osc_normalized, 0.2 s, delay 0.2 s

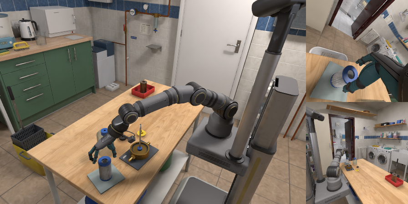R 401 553 941, 0 0 -100, 60 80 0, 72, tips 13 -2 105, 18 81 107, 3 84 105. Base. Camera -34 975 1558, 41 -76 -50, -86 -50 6

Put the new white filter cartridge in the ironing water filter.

[0.003, 0.000, -0.015, 0.000, 0.000, 0.000, -0.14, 0.000, 0.010, 0.001, -0.001, -0.042, -0.003, 0.000, -0.025, 0.000, 0.000, 0.000, 0.000]
